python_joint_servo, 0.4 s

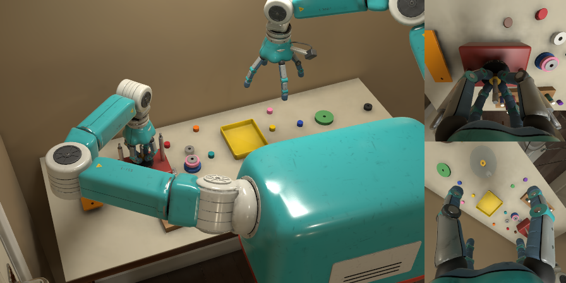R joints 143 24 -119 80 -27 71 146, 419 12 305, 0 0 -100, 0 100 0, 126, tips 0 -73 123, 72 0 123, 0 72 123, -72 0 123. L joints 63 76 -61 106 -90 85 2, 444 368 100, 0 -1 -100, 75 -66 0, 15, tips 0 14 123, 15 0 123, 0 -14 123, -14 0 123. Torso joints 411. Base. Camera -634 479 1230, 68 -19 -71, -28 -96 0
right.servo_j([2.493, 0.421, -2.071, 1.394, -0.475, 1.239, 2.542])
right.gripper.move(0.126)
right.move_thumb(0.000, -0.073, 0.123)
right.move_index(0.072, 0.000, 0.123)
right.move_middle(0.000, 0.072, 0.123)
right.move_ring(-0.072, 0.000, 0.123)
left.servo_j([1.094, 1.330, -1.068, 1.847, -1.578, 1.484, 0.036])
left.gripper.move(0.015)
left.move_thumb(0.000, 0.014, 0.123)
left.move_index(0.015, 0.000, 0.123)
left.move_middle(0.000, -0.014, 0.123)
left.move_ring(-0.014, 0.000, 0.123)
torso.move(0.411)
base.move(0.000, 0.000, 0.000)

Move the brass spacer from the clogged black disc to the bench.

left.servo_j([1.161, 1.359, -1.027, 1.852, -1.508, 1.567, 0.035])
left.gripper.move(0.000)
left.move_thumb(0.000, 0.009, 0.120)
left.move_index(0.005, 0.000, 0.118)
left.move_middle(0.000, -0.005, 0.118)
left.move_ring(-0.004, 0.000, 0.118)
